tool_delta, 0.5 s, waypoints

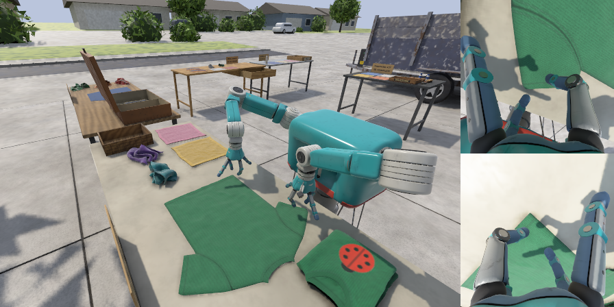R 21 584 881, 0 100 -1, 57 -1 -82, 39, tips 0 -26 123, 93 0 112, 0 26 123, -93 0 112. L 271 584 650, 0 100 0, -95 0 -32, 39, tips 0 26 123, 96 0 109, 0 -26 123, -96 0 108. Base. Camera 640, 0 49 87, 100 1 0

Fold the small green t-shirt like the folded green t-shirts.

R500500508500500500499t500500500i504500497m500500500r496500497 L502497513500500495499t500500500i501500499m500500500r500500500 B500500500
